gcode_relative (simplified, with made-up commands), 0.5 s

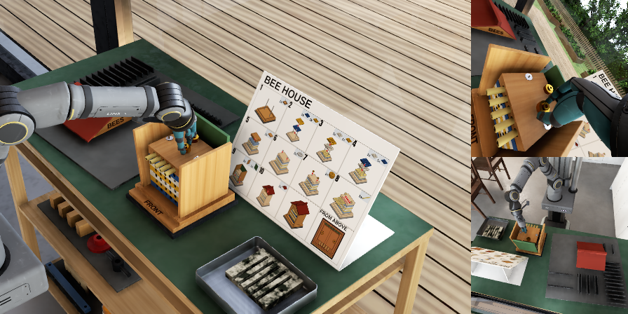R 554 -97 179, 0 0 -100, 86 51 0, 11, tips 13 24 104, 13 56 105, 5 37 53. Base. Camera -181 -1167 1131, 51 61 -60, 78 -63 1

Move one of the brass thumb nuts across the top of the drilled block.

G91 G1 X-21.6 Y-4.1 Z-10.3 A0.0 B0.0 C0.0 S0.0
M100 (thumb) -0.5 0.3 0.3
M100 (index) -0.3 -0.8 0.3
M100 (middle) 0.0 1.0 -0.8
